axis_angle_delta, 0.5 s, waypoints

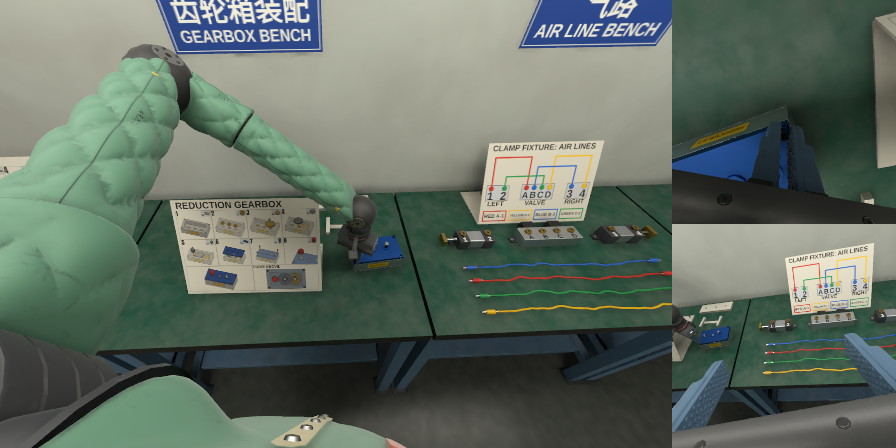R 421 -583 1372, 77 40 -50, 46 -89 1, 110. L 633 97 888, 0 0 -100, 16 99 0, 8. Base. Head 16 47. Camera 136 17 1594, 65 19 -73, 28 -96 0

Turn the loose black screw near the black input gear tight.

right position: 0.0 0.0 0.0; rotation: -0.80 -0.59 0.12 0.1
left position: 0.1 0.0 0.1; rotation: 0.01 0.00 -1.00 52.6; gripper: 0.0
base: 0.0 0.0 0.0
